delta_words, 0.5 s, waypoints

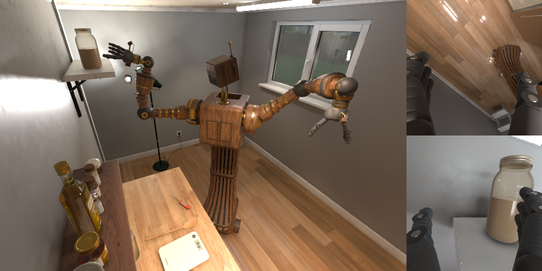R -573 145 1281, -94 -29 -19, -14 -18 97, 126, tips 0 -75 145, 23 74 147, 0 74 147, -23 74 147. L 588 461 801, 0 100 0, -94 0 33, 126, tips 0 76 145, 23 -74 147, 0 -74 147, -23 -74 147. Camera 1034, 0 50 87, 100 1 0

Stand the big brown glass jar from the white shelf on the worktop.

R left 29 up 8 away 96 tipnear 8 cw 4 tipright 18t500500500i500500500m500500500r500500500 L right 0
